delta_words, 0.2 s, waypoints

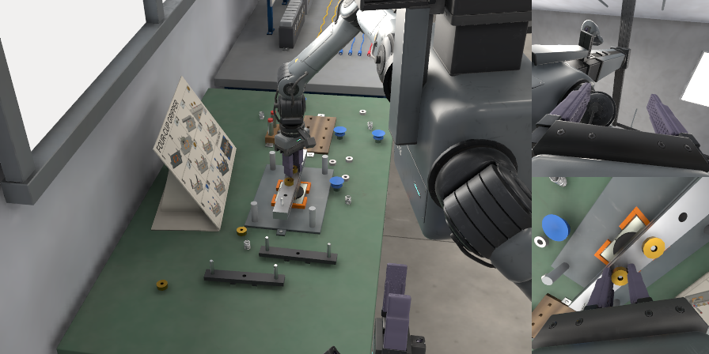R 34 1110 1667, 0 100 0, -74 0 -68, 26. L 155 676 711, 8 -95 31, -13 -32 -94, 94. Base. Camera 1191, -2 56 83, 100 4 0

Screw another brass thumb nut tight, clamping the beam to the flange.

R up 1 cw 21 open 15 L right 0 B500500500
